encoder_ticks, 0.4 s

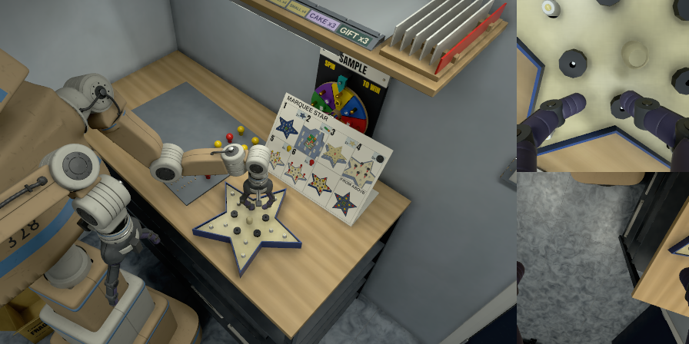R joints 128 -8 -99 79 -84 40 86, 347 -20 403, 0 0 -100, 0 100 0, 126, tips 0 -74 146, 0 74 147. L joints 26 9 23 76 -11 -103 15, 422 434 68, 0 0 -100, -88 -47 0, 28, tips 0 22 146, 0 -22 146. Torso joints 666. Base. Camera 718 -253 1158, -25 58 -77, 91 41 1
3508,1958,922,2943,1093,2500,3023,126,0,-74,146,0,74,147,2343,2146,2305,2911,1924,878,2214,28,0,22,146,0,-22,146,666,0,0,2048

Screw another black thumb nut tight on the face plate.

3508,1958,922,2943,1093,2500,3023,126,0,-74,146,0,74,147,2364,2163,2201,2871,2199,893,2627,28,0,23,146,0,-22,146,666,0,0,2048
